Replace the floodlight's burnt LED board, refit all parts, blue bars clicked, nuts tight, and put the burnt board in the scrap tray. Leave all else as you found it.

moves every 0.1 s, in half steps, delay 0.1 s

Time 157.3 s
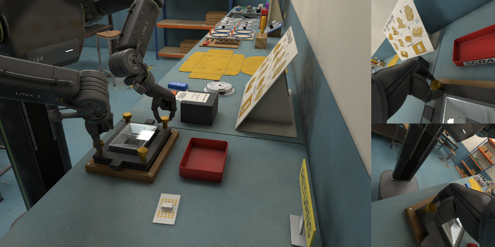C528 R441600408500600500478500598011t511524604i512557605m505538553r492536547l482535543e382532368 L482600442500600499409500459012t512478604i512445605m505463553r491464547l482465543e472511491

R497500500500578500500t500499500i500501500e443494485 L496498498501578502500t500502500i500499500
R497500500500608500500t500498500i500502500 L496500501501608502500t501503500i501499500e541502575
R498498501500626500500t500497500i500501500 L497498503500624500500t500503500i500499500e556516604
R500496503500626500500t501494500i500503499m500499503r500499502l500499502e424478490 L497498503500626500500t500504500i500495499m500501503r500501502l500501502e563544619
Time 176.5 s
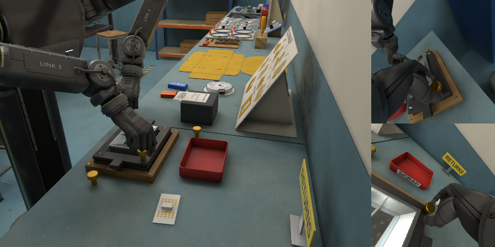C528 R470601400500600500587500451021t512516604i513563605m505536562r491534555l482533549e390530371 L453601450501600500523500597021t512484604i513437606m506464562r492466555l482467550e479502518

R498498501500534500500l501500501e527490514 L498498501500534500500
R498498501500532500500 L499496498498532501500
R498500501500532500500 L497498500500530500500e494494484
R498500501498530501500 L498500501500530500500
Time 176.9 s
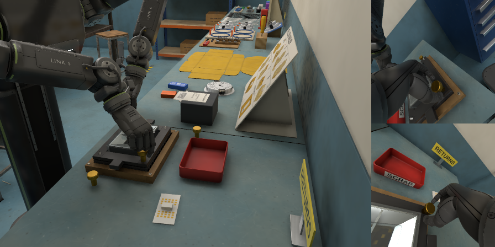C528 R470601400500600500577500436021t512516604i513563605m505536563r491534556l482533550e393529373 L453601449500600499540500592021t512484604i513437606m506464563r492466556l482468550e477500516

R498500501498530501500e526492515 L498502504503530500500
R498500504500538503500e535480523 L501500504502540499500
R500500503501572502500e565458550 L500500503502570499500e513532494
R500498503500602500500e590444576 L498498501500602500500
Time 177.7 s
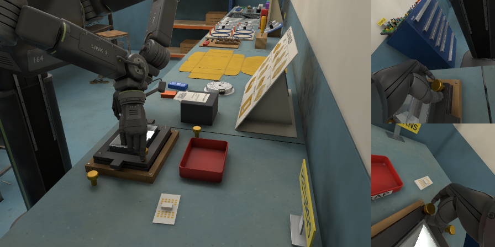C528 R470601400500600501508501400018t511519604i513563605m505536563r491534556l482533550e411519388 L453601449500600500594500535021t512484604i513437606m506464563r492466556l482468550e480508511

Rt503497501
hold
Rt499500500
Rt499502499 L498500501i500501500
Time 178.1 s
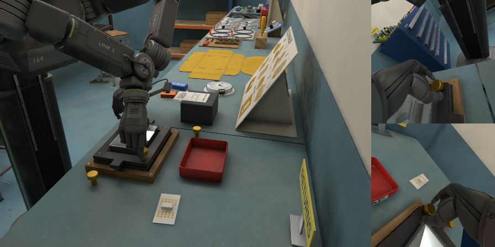C528 R470601400500600500499500400022t514515605i513563605m505536563r491534556l482533550e414517392 L453601450500600500596500527021t512484604i513437606m506464563r492466556l482468550e481511511

R498500501500498500500t499506499i500496500e501492504 L498500501500498500500t500495500i500506500
R497498500500494500500e502488506 L498500501500494500500e506510508
R497498500500492500500t500504500i500496500e499484506 L498498501500492500500i500506500
Rt500503500i500496500 Lt500496500i500506500
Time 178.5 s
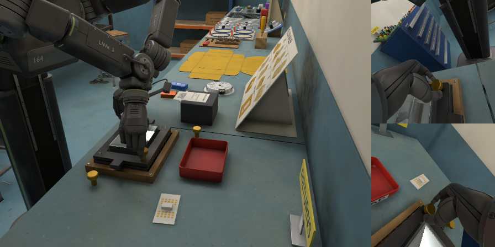C528 R470601400500600500502500400016t513519604i513559605m505536562r491534556l482533550e414515393 L453601450500600500596500530015t512480604i513443606m506464563r492466556l482468550e481512512

R497500503500496500500t500498500i500496500 L498498501500496500500t500501500i500506500
R497498500500494500500i500496500e502492506 L497500500500494500500t501499500i500503499e504506507
R497498500500472500500i500496500e493484498 L497500500500472500500t501494499i501507498m500500498r500500499l500500499e504500517
R498498501500440500500t500503500i500498500 L498500501500440500500t501488497i501511496m500500497r500500497l500500498
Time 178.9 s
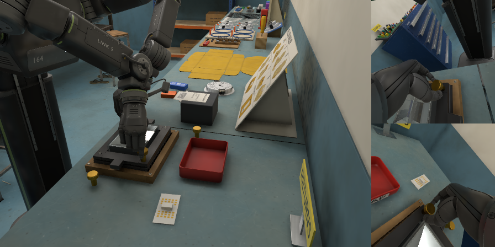C528 R470601400500600500507500400015t513518604i513555605m505536562r491534556l482533550e414513393 L453601449500600500594500535013t512480604i513446605m506464562r492466555l482467550e482512513

R497500503500406500500t500509499i501493498m500500498r500500498l500500499e448498447 L498498501500406500500i501510497l501500498
R498498504502380499500t501514497i502489496m500500497l500500498e416528411 L496498501500380500500t502487497i501511497m500500497l501500498
R497498503502388499500i502487496r500500497e409546407 L496498501500388500500t503487497i502512497m500500497r500500498l501500498
R496496501500416497500t500511497i502485495m500500497l501500498e428548430 L496496501498416501500t504485496i502512496r500500498l500500498
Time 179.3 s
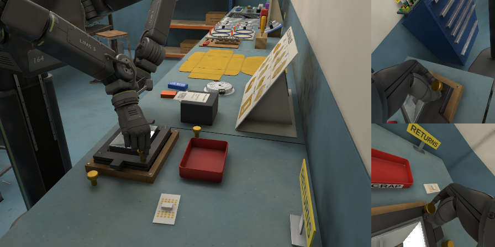C528 R470601400499600500555501416011t514522604i513555605m506536560r491534554l482533548e407513386 L453601449500600501565499576012t510479604i513447605m506463559r492466553l483467548e480506516

R497498500499446498500m500500497r500500498l501500498e449534454 L497496500497446500500t505484496i502512496m500500497r500500498l500500498
R498498501499462498500r500500498e464528470 L498498504499462498500t506483496r500500498l500500498e493488495
R497496503500468500500t498511497m500500497r500500498l500500498e470524476 L498498504502466499500m500500497r500500498
R497496503502468499500t498508498i502488496r500500498l500500498 L497498505502468499500
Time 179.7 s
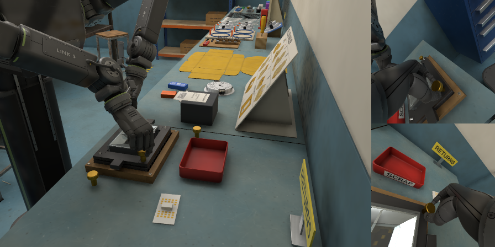C528 R470601400500600500581500442011t514522604i513555605m506537557r492534551l483533546e396520376 L453601449500600500534501594012t510480604i513448605m506463555r492467550l482467545e477499515

R496498501502470499500t499510498i503486496m500500497r500500498e476516484 L495498504502468499500t506483496m500500498r500499498l500499499
R497498503500468500500i503485495r500500498l500501498 L495498504500470500500
R497496503500470500500t499510497m500501498r500501498 L494498502500470500500
R497498503500452500500e470514483 L494498502500452500500m500499499r499499499l500499499
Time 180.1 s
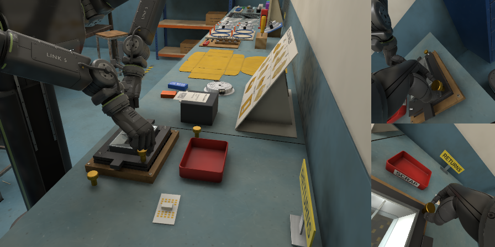C528 R470601400500600500589500455011t514523604i513556605m506537554r492534549l482534544e392522374 L453601450500600500518500598012t510479604i513447605m506463553r492466548l482466544e477499516

R496498501501418502500 L494498499500418500500e516532497
R494498502501394502500e469492487 L494498499500394500500e527562498
R496498501502392499500t500509498i502486496r500501499l500501499 L493498501500394500500e532578492
R497498500502406496500e493496498 L494498502500404500500
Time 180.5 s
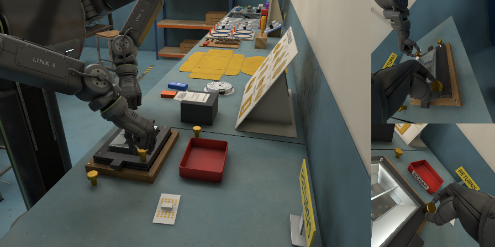C528 R470601400498600499600502500011t512524603i513557605m506538553r492535548l482534543e387522371 L453601450500600500473500596013t510480604i513447605m506462553r491465548l482466543e479503516

R499496498502414496500 L493498501500412500500
R499498498500410497500t502508498i502483495r500501499 L493500501500406500500t508483495r500499499l500499500e485524426
R496498498502398499500 L492500499500398500500e470510408
R496498498503384500500 L492498496502386499500e445480387
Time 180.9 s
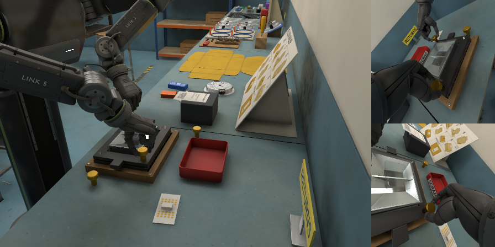C528 R470601400499600498583502556011t514523604i513556605m506538553r492536547l482535542e385528370 L453601450499600500422499563012t511478604i513446605m506462553r491464547l482465543e480512506

R494498499503372500500t499509498i501485496 L492498496502374499500e423464379
R496498501504368499500 L493498495502370499500e423470392
R494498499504378499500i502485495 L493498495500380497500e435480416
R496498501504406502500t499507498i503484495 L495498494499406498500e453490443
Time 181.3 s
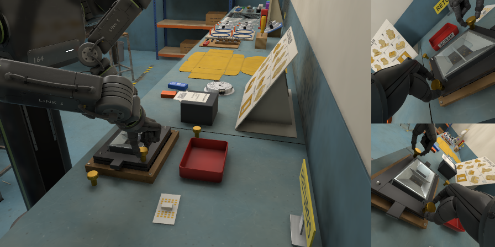C528 R470601400501600498533501595010t514524604i512557606m506538553r492536547l482535542e392537372 L453601451499600500400499505012t511478604i513445605m506462553r491464547l482465543e471508492

R496498501503444503500 L495498494500444500500e472494466
Ri503483495
Ri503482495
R494498499500498500500t501508498 Lt506486496i502515495
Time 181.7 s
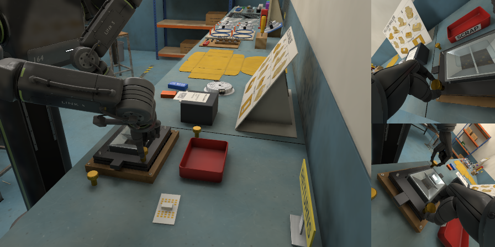C528 R470601400500600500500500600011t512523604i513557605m506538553r492536547l482535542e401540378 L453601451500600500404500472011t512477604i512445606m506462553r491464547l482465543e465507485

Ri502484495
R496498498
R497498500500500500500 L497498500500500500500
hold
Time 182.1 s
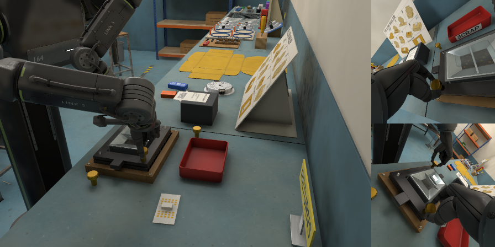C528 R470601400501600500499500600011t512523604i512556605m506538553r492536547l482535542e401540378 L453601451500600501404500472011t512477604i512445605m506462553r491464547l482465543e465507485

hold
hold
R496498498501508502500i502486496 L498500494498508501500t503487497i502514496
R496498498500520503500t501504499i501494498 L498500491498518501500t502494499i501506499e508506506
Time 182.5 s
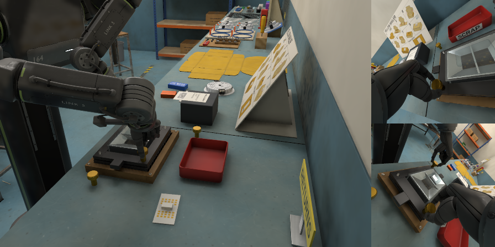C528 R470601400501600500500500600011t512523604i512556605m506538553r492536547l482535542e401540377 L453601451500600501404500472012t513477604i512445605m506462553r491464547l482465543e465506485

R495498497500548503500t500499500i500501500 L497500490498548501500t500501500i500499500e524510522
R497498497498578501500 L498500491498578501500e523494533
R497498497500610500500t501498500i500501500 L498500494498610501500t501502500i500499500e529484551
R497498500500628500500t500497500i500500499 L497498500500626500500t500502500i500499500e542488572
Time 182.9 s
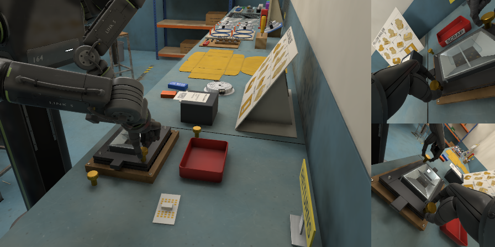C528 R470601399500600498536502593014t512522604i512561606m506538553r492536547l482535542e393538373 L453601449500600500400500509015t513479604i512443606m506462553r491464547l482465543e468506490

R497496503502626499500t500495500i500501499 L494498502500624500500t500504500i500497500e564514595
R499496506503614497500i500501499m500499504r500499504l500499503 L495498504500612500500t500505500i500495500m500501504r500500503l501502502e565524602
R499496506503602497500t501496501i501501500m500500505r500499503 L498500504497602500500t500503500m500500505r500501503l500501502
R498498507504592499500m500500505r500498506l500498505e510420515 L500498503497594500500m500500505r500502506l500502504e543518595
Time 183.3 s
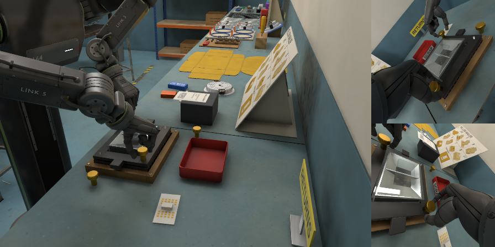C528 R470601399499600498587502549020t512517604i512563605m506537556r492535549l482534545e385526370 L453601449500600501428499569021t513484604i512439606m506463556r491465549l482466544e477508505

R495496507503586500500m500500505r500500503l500499502e506464508 L498498504498588501500m499500505r500500503e538524596
R497498505502584499500i500499500m500499504r499500503e495520494 L500498503500584500500m499500504r500500503l500500502e533528590
R500498503499594498500r500500502l501500501 L501500502498594501500m500501504r500500502l501500501
R502498499500614497500r500500502l500500502 L500500500498612501500m500500502l501500501
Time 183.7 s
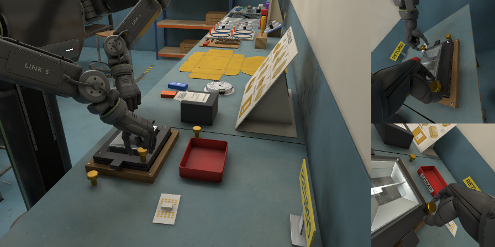C528 R469601400498600500600502508021t513516605i513563605m506536561r491535553l482533547e386522371 L452601450500600501465499594021t513484604i512437606m505463561r492465553l482467547e482510516

R503494497499612496500m500500501 L498498501498610501500r500500502l500500501
R502494499499586496500r500500501l500500501 L500498503498584501500l500500501
R500496500499556498500r500499501l501500501 L501496502498554501500r500500501l500500501
R498498501500536500500 L501498502500534500500
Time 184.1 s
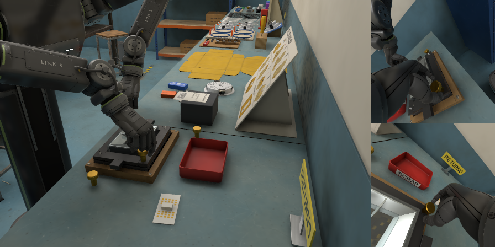C528 R470601400500600500587500450021t513516605i513563605m506536562r492534555l482533549e390529371 L453601450500600500524500597021t513484604i512437606m505463562r492466555l482467549e480503519

R500498503500530500500e527500514 L498498501500528500500l500500501
R498500501498528501500l500500501 L497498500500526500500
R498500501498528501500e524490514 L497498500498526501500
R498500501500528500500 L498500501500526500500e493496485
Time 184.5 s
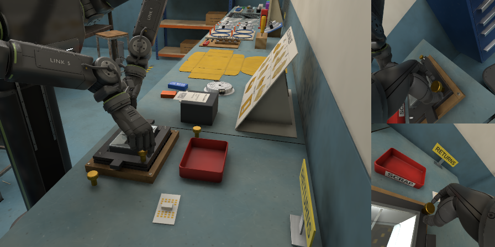C528 R470601400500600500578500438021t513516605i513563605m506536562r492534555l482533550e393529373 L452601450500600500538500593021t513484604i512437606m505463562r492466555l482467550e478500516

R498498501500526500500 L500500503502528499500
R500498503500526500500 L500500503502528499500
R500498503500536500500e534488522 L500500503502536499500e507516499
R500500503500568500500e564462548 L498500501500568500500
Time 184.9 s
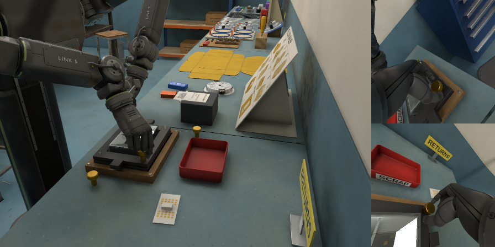C528 R470601400500600501567501426021t513516605i513563605m506536562r492534555l482533550e396528375 L453601450500600500552500585021t513484604i512437606m505463562r492466555l482467550e477499514

R498500501498600501500e590444576 L498500501500600500500
R498498501498612501500e595438592 L500500503500614500500e519558476
R501496502498602501500e581446591 L503500503500602500500e519562479
R500496503497568500500 L501500504500566500500
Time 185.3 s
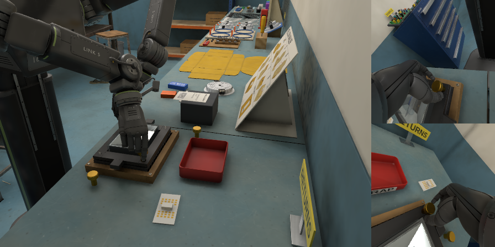C528 R469601399500600501521501402018t510518604i513562605m506536562r492534555l482533550e408521384 L452601449500600500588500547021t513484604i512437606m505463562r492466555l482467550e479505512

R500496503t503496500 L500498503
Rt503497500
Rt501499500 L497498500
hold
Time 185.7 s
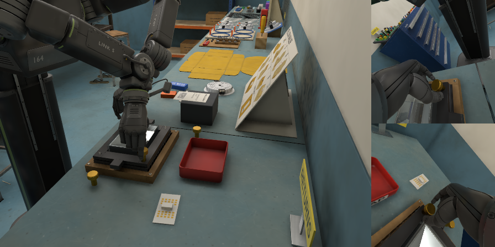C528 R470601400500600500499500400021t514515604i513562605m506536562r492534555l482533550e414517392 L453601450500600500596500527021t513484604i512437606m505463562r492466555l482467550e481511511

Rt499501500 Li500502500
R498498501500498500500t499505500i500496500e501492504 L498500501500498500500t499495500i500507500
R498498501500494500500e504488507 L498498501500494500500e505508509
R498498501500492500500t500505500i500496500e504488507 L496498501500492500500t500496500i500507499e505510509
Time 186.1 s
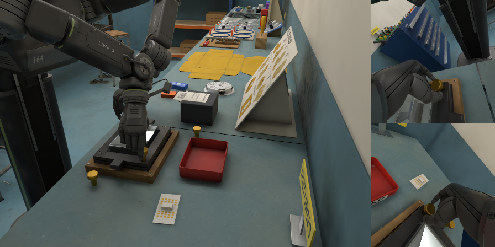C528 R470601400500600500500500400018t513518605i513561605m506536562r492534555l482533550e414516392 L453601450500600500596500528017t512482604i512441606m505463562r492466555l482467550e481511511

Rt500502500i500496500 Lt500496500i500507499
R498500501500496500500t500499500i500496500 L497498500500496500500t501501500i501506500
R497498500500496500500i500495500e502492506 L498498501500494500500t501497499i501503499l501500500e505508506
R497498500500474500500i500495500e493484498 L498500501500472500500t501492498i501507498m500500499r500500499l501500499e504500517
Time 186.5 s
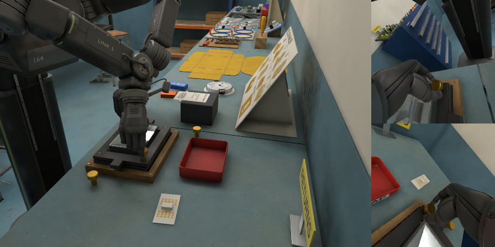C528 R470601400500600500503500400014t513519605i513556605m506536562r492534555l482533550e414515393 L452601449500600500595500531014t512481605i513446606m505463562r492466555l482467550e481512512

R498498501500440500500i500495500 L498500501500440500500t502486497i502511496m500500497r500500497l501500498
R497500503500404500500t500506499i500496499e448496447 L498498501500406500500t502486497i502512496
R497498505502378499500t501511498i502491497m500500498r500500498l500500498e417528413 L496498501500380500500t503486497i502512496m500500497l500500498
R495498504502386499500t501516496i503486495m500500497e410548408 L496498501500386500500t503485497i501512496m500500497r500500498l500500498
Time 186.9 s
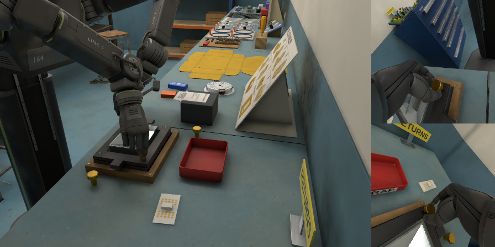C528 R470601400499600500538500408013t513519604i512554606m506536562r492534555l482533550e411512390 L453601449500600500578500562012t511479604i514447605m505463559r492466553l482467548e481509515

R496498501500412497500i503484494r500500497l501500498e423548426 L496496501498412501500t505485496r500500498
R497498500500440497500t500512497m500500497l501500498e446540451 L497498503500440500500m500500497r500500498l501499498e483470488
R498496501499456498500i502485495m500500497r500500498e458532465 L498498504500454500500t507484496i502510497r500500498
R497496503500462500500r500500498l500500498e463530471 L498500504502460499500
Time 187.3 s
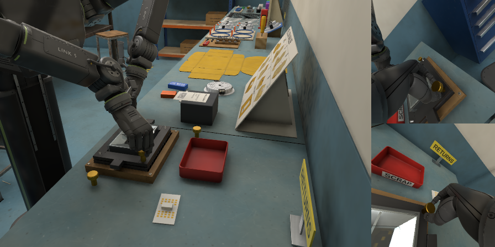C528 R470601400500600500578500438011t513522604i513555605m506536558r492534552l483533547e398518377 L453601449499600500538501592013t509481604i513449605m505463556r492466550l482466545e477500515

R497496503500462500500m500500497r500500498l500500498 L495498504502462499500m500500498r500500498l500500498
R497498503502462499500 L494498502500462500500
R497498503502454499500i502484495m500500497r500500498l500500498 L494498502500454500500
R497498503500424500500e461510481 L493498501500424500500t507485496i501511496m500499499r500499499l500499499e508520494
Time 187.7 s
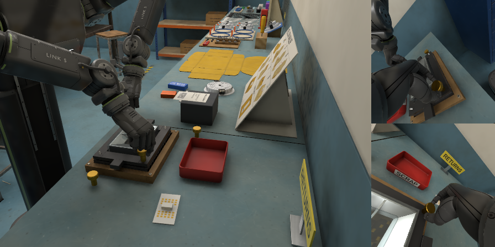C528 R470601400500600500592500460011t513522604i513555605m506536555r492534550l482533545e391522373 L453601449500600500513500599012t510480604i514448605m505463554r492466548l482466543e477499515

R494498502501396502500 L493498501500396500500e522548495
R494498502500390500500t501511497i503484495m500501499r500501498l500501499 L493498501500390500500e533574496
R497496500502402499500e493484501 L493498504502400499500e530578486
R499498498500414497500 L493500504502412499500t508483496i501509497r499499499
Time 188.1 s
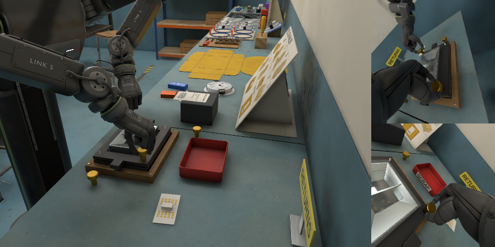C528 R470601400498600499599502517011t512523604i513557606m506537553r492534548l482534543e387520371 L453601450499600500457500590013t510481604i513448605m505462553r492465548l482465543e481508514

R499498498500412497500 L493500501502410499500e494536440
R496498498502402499500r499501499l500501499 L492498499500400500500e479520419
R496498498503388500500 L492498496500390500500i502513496e454492395
R494498499506374501500 L492500496500376500500e429466380
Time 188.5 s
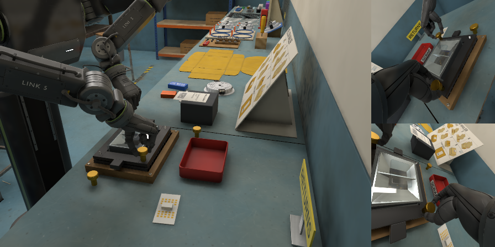C528 R470601400499600497576502565011t514523604i513556606m506537553r491535547l482535543e386531370 L453601450499600500415499553012t511478604i513446605m505462553r491464547l482465543e478512503

R494498502506368501500 L493498495502370499500e424468387
R493498501504376499500 L493498495500376497500e432478409
R494498502503396500500 L492498494502396499500e448490434
R496498501503432500500 L493498495500432500500e465494461
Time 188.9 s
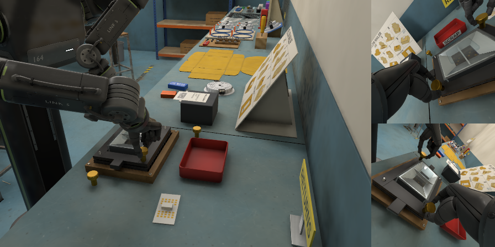C528 R470601400501600499522501598011t513524604i513557606m506537553r491535547l482535542e394538373 L453601450500600500400500493012t512478604i513446605m505462553r491464547l482465543e469508490

L493498495
R494498499501488502500 Lt505488497
hold
hold
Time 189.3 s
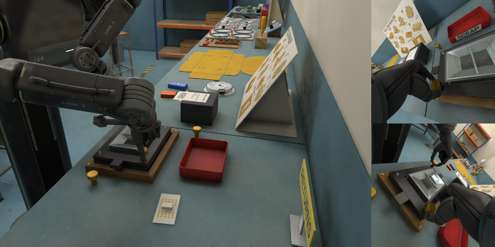C528 R470601400501600500500500600011t512524604i513557606m506537553r491535547l482535542e401540378 L453601450500600500404500472012t514477604i512445605m505462553r491464547l482465543e465506485

R497498500500500500500 L497498500500500500500
hold
hold
Rt502509498r500501500 Lt502488497i503515495
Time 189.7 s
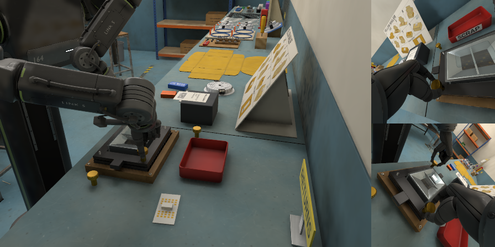C528 R470601400501600500500500600011t512524604i513557606m506537553r491535547l482535542e401540378 L453601451500600500404500471012t515477604i512445605m505462553r491464547l482465543e465506485

hold
R494498499500504500500t501505499i501490498 L497500497500504500500t501493499i501509498
R494498499500510503500t500501500i500499500r500499500 L495500494500510500500t500499500i499501500
R493498498500528503500t500499500i500501500 L495500494498530501500t500501500i499499500e513506513
R494498499500558503500t500499500i500501500 L495500494498560501500i500499500e526508528
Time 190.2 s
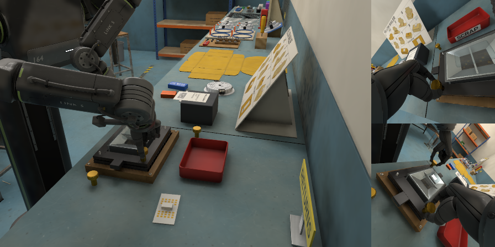C528 R470601400501600500505500600013t512523604i512559606m506537553r491535547l482535542e400540377 L453601450500600501403500477014t514478604i512443606m505462553r491464547l482465543e465506486

R496498501500592503500t500498500i500501500 L497500497498592501500t500503500i500499500e526490541
R498498501498620501500t500497500i501501500 L497500500500618500500t500503500i500499500e533484558
R497498503500628500500t500495500i500504499m500499503r500500502l500500502 L497498503500626500500t500505500i501495499m500501503r500501502l500501502e551498583
R498496504502622499500t500495500m500499506r500499503l500499503 L497498505500620500500t499504500m500501506r500502505l500502505e567524603
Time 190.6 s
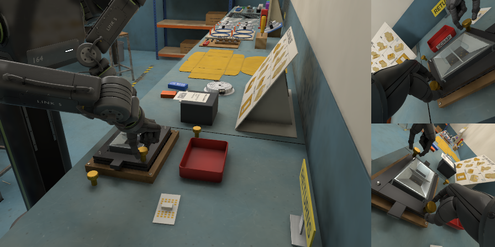C528 R470601399499600498560502580017t512520604i513563606m506537554r491535547l482535543e388535370 L452601449500600501406499535018t514481604i512440606m505462554r491465547l482465543e471505494

R499496506503610497500m500499506r500499506l501498505 L500498503498608501500i500497500m500501506r500500504l500501503
R501496507503598497500i500499500m499500505l500499503 L501500504498598501500t499501500m500500505r500500502e547518597
R496498508504588499500m499500504e509436514 L500500503497590500500t499500500m500500504r500500502l500500501e540520592
R495496507504584499500r500500502l500500501e500488503 L500498503497586500500e537532594
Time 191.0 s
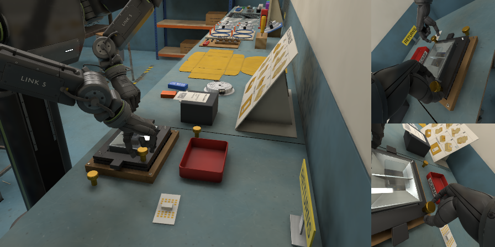C528 R470601399499600499595501532020t512517604i512563605m505536561r492534553l481534547e386521371 L452601449500600501443499582022t513484604i512437606m505463561r491466552l482466546e480508510

R497498505502584499500r500500502e491540489 L500498503498586501500e528524586
R502498499499602498500l501500501 L500500500500600500500r500500502l501500501
R503496497499618498500l500500501 L500500500500614500500l501500501
R503494497499604496500r500500501l500500501 L501498502498600501500r500500502l501500501
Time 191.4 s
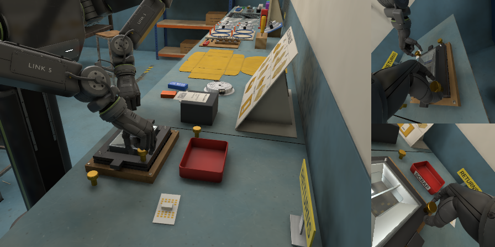C528 R469601400498600500599502487020t512516604i513563606m505536562r492534555l482533548e385526370 L452601450500600501486499599021t513484604i512437606m505463562r491466554l482467548e483511520

R502496499499574496500l500500501 L503496503498572501500l500500501
R500498500499546498500 L501496502498544501500l500500501
R498498501500532500500e527500514 L498498501500532500500l500500501
R498498501498528501500e528490515 L498500501500526500500
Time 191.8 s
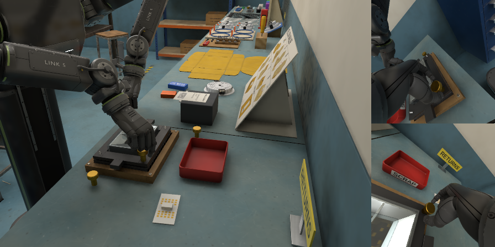C528 R470601400500600500583500445020t512516604i513563606m505536562r492534555l482533549e391530372 L452601450500600500530500595021t513484604i512437606m505463562r491466555l482467549e478501518

R498498501500528500500 L499498498498526501500
R498498501500528500500 L499498498498526501500e492492484
R498498501500528500500 L498498501500528500500e495498488
R498500501498528501500e526496515 L499500506502528499500
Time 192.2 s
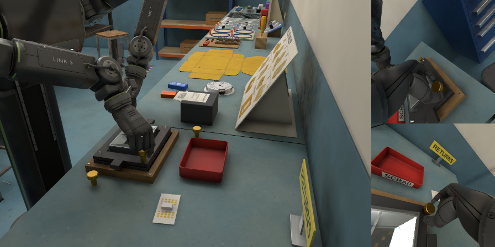C528 R470601400500600501575500433020t512516604i513563606m505536562r492534555l482533549e394529373 L452601449500600499543501590022t513484604i512437606m505463562r491466555l482467549e477500515

R500500503498526501500 L501500504502528499500
R500500503500546500500e544474531 L500500503502548499500
R498500504500582500500e574452561 L498500501500584500500e513534484
R498498501500608500500e593438584 L497500500500608500500e518550477
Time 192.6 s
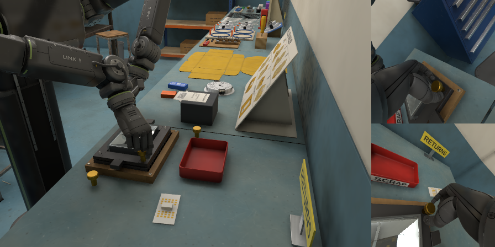C528 R470601400500600501553501416020t512516604i513563606m505536562r492534555l482533549e401525378 L452601449500600500567500574022t513484604i512437606m505463562r491466555l482467549e478501513

R500496500498614501500e592438595 L500500503500612500500e522566479
R501496502498590501500t502499501e569454580 L503500503500586500500e518560485
R500496503t502498501 L501500504500550500500
R497496503498522501500
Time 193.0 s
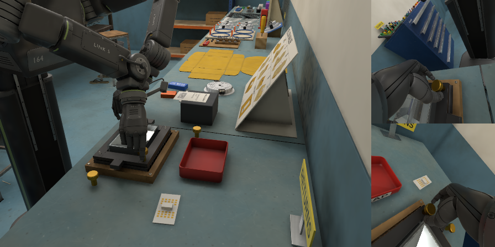C528 R470601400500600501502501400021t512516604i513563606m505536562r492534555l482533549e413517391 L453601450500600500596500530022t513484604i512437606m505463562r491466555l482467549e481510511

hold
hold
hold
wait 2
R498498501499496498500t500506500i500494500l501499501e501492504 L498498501500496500500t499495500i500507500
